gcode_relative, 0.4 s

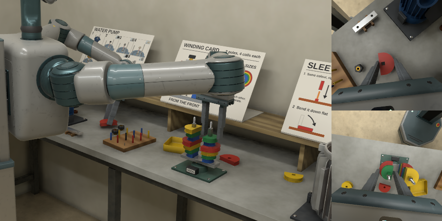R 596 -280 160, 0 0 -100, -25 97 0, 53. L 546 365 31, -28 8 -96, 27 96 0, 53. Base. Camera -483 -1405 707, 58 76 -29, 80 -60 5

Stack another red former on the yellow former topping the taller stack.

T1 G91 G1 X21.1 Y-16.3 Z60.2 A0.4 B-1.6 C-1.5 S52.8
T2 G91 G1 X4.4 Y-87.0 Z39.9 A0.1 B-0.3 C4.9 S42.9
